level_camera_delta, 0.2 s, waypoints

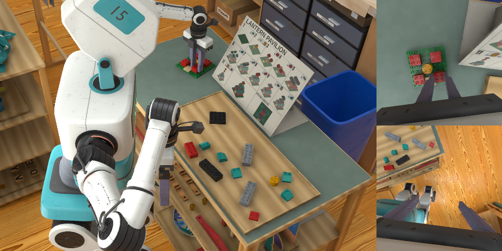R -33 1083 875, 0 100 0, 2 0 -100, 128. L 76 1369 1742, 0 100 0, 72 0 -69, 30. Base. Camera 2146, 2 70 71, 100 -3 0

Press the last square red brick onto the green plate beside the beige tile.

R500500500 L499502501500500500470
